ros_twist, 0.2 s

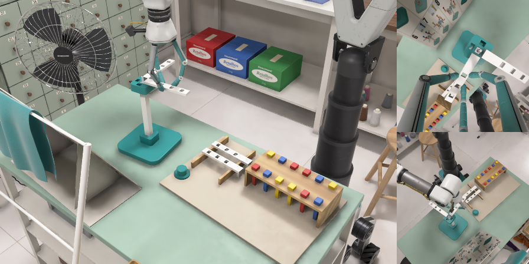R 592 -270 258, 0 1 -100, -96 -29 0, 27, tips 0 -17 200, 18 12 200, -17 12 200. Base. Camera 1234 598 907, -52 -60 -61, -74 67 -2

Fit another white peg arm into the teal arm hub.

twist: {linear: {x: -0.003, y: -0.002, z: -0.003}, angular: {x: 0.00, y: 0.00, z: 0.00}}
gripper: {position: 0.012}
thumb: {thumb_x: 0.000, thumb_y: 0.000, thumb_z: 0.000}
index: {index_x: 0.000, index_y: 0.000, index_z: 0.000}
middle: {middle_x: 0.000, middle_y: 0.000, middle_z: 0.000}
cmd_vel: {linear: {x: 0.000, y: 0.000}, angular: {z: 0.00}}
